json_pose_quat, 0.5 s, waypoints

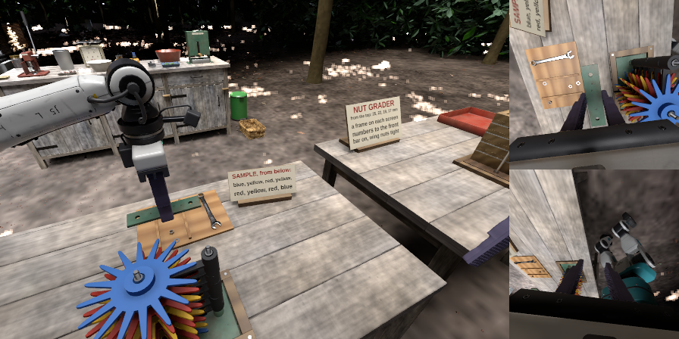R 415 -190 263, -26 43 -87, -86 -51 0, 50. L 434 341 187, 0 0 -100, -71 -71 0, 35. Base. Camera 153 32 533, 78 29 -55, 35 -94 0
{"right": {"position": [0.415, -0.190, 0.263], "rotation": [0.127, -0.841, 0.476, 0.224], "gripper": 0.050}, "left": {"position": [0.434, 0.341, 0.187], "rotation": [0.002, -0.924, 0.383, 0.001], "gripper": 0.035}, "base": [0.000, 0.000, 0.000]}

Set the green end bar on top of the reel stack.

{"right": {"position": [0.415, -0.191, 0.263]}, "left": {"position": [0.370, 0.276, 0.245], "rotation": [0.001, -0.924, 0.383, 0.002], "gripper": 0.024}}
